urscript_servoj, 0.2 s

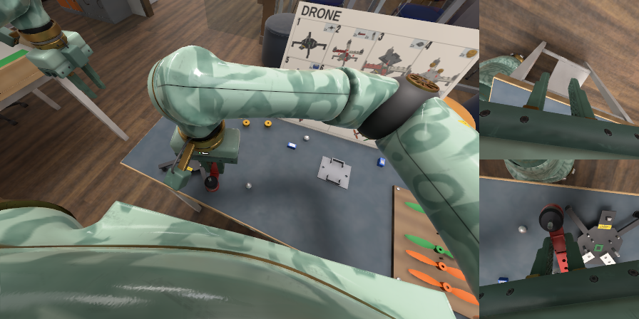R joints 92 -10 -83 105 129 -125 -30, 294 111 98, 0 0 -100, -14 99 0, 19. L joints 75 82 -56 94 130 -124 -33, 438 519 122, 0 0 -100, 100 3 0, 31. Torso joints 277. Base. Head 14 62. Camera 154 16 433, 46 12 -88, 25 -97 0
servoj([1.6040, -0.1690, -1.4406, 1.8405, 2.2430, -2.1857, -0.5267]) # right
rq_move(211) # right
servoj([1.3143, 1.4254, -0.9719, 1.6485, 2.2769, -2.1664, -0.5830]) # left
rq_move(183) # left
set_torso([0.277])
set_base([0.000, 0.000, 0.0000])
set_head([0.2489, 1.0780])

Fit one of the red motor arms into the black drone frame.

servoj([1.4967, -0.2634, -1.4104, 1.7491, 2.2090, -2.3110, -0.8487]) # right
rq_move(234) # right
servoj([1.3124, 1.4248, -0.9725, 1.6480, 2.2752, -2.1636, -0.5848]) # left
